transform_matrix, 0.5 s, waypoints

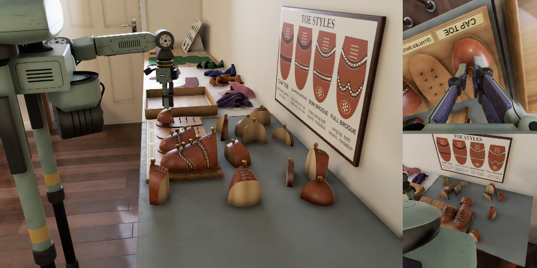R 531 367 905, 0 0 -100, 47 88 0, 9. Base. Camera 309 -907 1312, 25 89 -39, 96 -28 -1
matrix: -0.883 0.469 -0.003 0.531 0.469 0.883 0.002 0.367 0.003 0.000 -1.000 0.905; gripper: 0.009
base: 0.000 0.000 0.000

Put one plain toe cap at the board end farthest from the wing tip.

matrix: -0.883 0.469 -0.002 0.531 0.469 0.883 0.003 0.368 0.003 0.001 -1.000 0.893; gripper: 0.000
